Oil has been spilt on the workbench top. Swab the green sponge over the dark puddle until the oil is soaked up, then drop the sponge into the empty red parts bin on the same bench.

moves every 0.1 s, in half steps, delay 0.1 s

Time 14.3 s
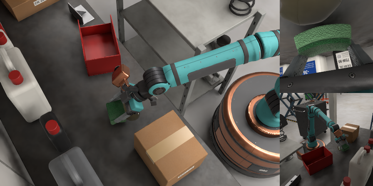C560 R481775383431570481527500404079

R542544495502506498500
R551540499502506498500
R560524505
R566514512
R573506515
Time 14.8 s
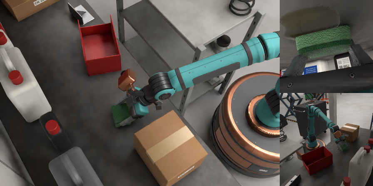C560 R487782382431570483524500403079

R573502517
R572502521
R565502527
R545500539
R521500549
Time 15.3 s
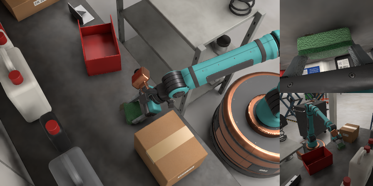C560 R500782386431570483523500403079

R489500545
R462502533
R443502512
R434502498
R430500489
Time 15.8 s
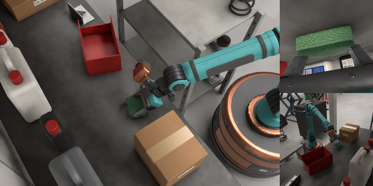C560 R499782392431571483523500403079

R429500485
R433492484
R437482485
R452456494
R463428508500502500500
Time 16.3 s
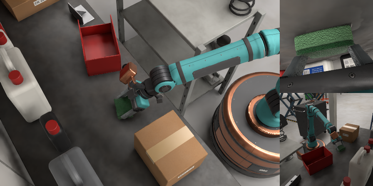C560 R486782390432571484523500403079

R473398528500504500500
R479384545500508498500
R483386553502508498500
R484400550502508498500
R492428537
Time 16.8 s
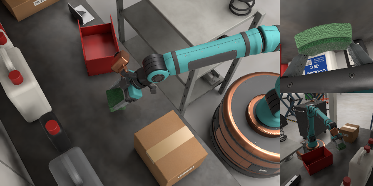C560 R480766395432572485521500402079

hold
hold
hold
hold
hold
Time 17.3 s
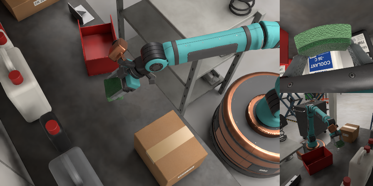C560 R479757399432572487518500402079

hold
hold
R496476519500502498500
R489458543500506498500
R476442579501510494500
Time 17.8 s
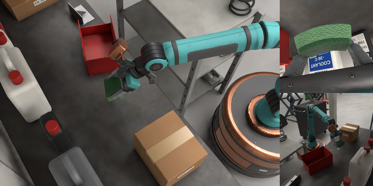C560 R478757400432572488518500402079

R468440609500514492500
R460446629502518489500
R457458642502520489500
R456470649501522487500
R455484653501522487500
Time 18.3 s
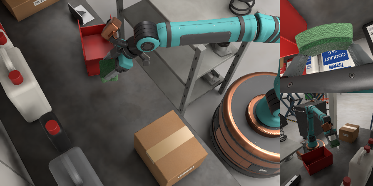C560 R473748419435576493510500400079

R455490653501522487500
R457498651501520487500
R459510642501520487500
R464526628501518485500
R472548606501514485500
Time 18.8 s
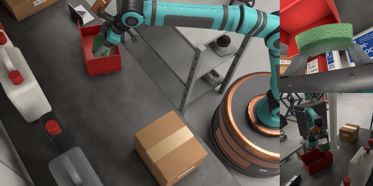C560 R464746447442581501497499400079

R479564582499512488500
R487580554500508490500
R493586534500506492500
R498586519500502492500
R502578508500502492500
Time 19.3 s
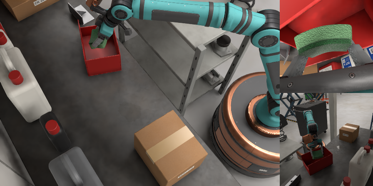C560 R460758462449586505489500401079

R505554503
hold
R504510499
hold
hold
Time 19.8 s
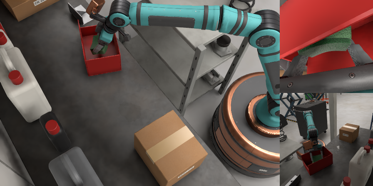C560 R460769463452587506488500401079

R502496500500500500531
hold
hold
hold
R504494499
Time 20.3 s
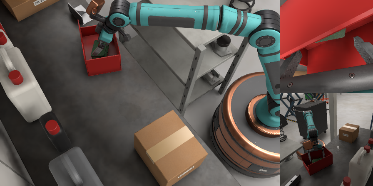C560 R459769463452588506488500401110

R508474498501500504500
R512446497501500506500
R524412497501500512500
R536388496501500516500
R552378495502500520500
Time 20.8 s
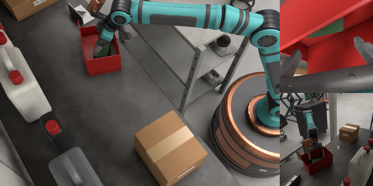C560 R460764463450586506488500401110

R564378494503500522500
R576386492504500526500
R582398491502500526500
R576422492503500522500
R562442493502500518500
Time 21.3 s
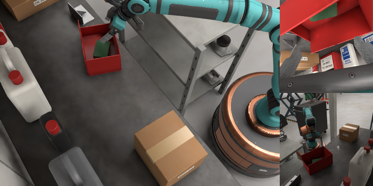C560 R471743462438578508488500401110

R540466495
hold
hold
hold
hold
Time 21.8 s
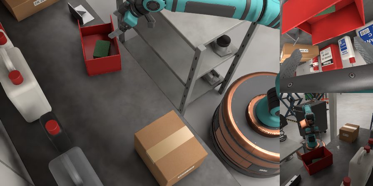C560 R479736461432573508488500401110

hold
hold
R506494499
hold
hold
